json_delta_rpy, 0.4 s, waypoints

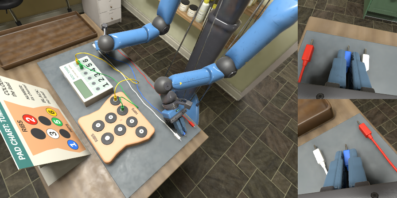R 363 -461 29, -40 -63 -66, -84 54 0, 11. L 481 184 30, 12 74 -66, 99 -16 0, 12. Base. Camera 834 178 686, -48 -26 -84, -64 76 12

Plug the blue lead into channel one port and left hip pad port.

{"right": {"position": {"x": 0.6, "y": 0.8, "z": 4.8}, "rotation": {"roll": 0.0, "pitch": -0.1, "yaw": 0.1}, "grip": 0.00}, "left": {"position": {"x": -0.9, "y": -1.7, "z": 2.8}, "rotation": {"roll": -0.3, "pitch": -0.4, "yaw": 0.0}, "grip": 0.00}, "base": {"forward": -0.1, "left": 0.0, "turn_left": 0.0}}
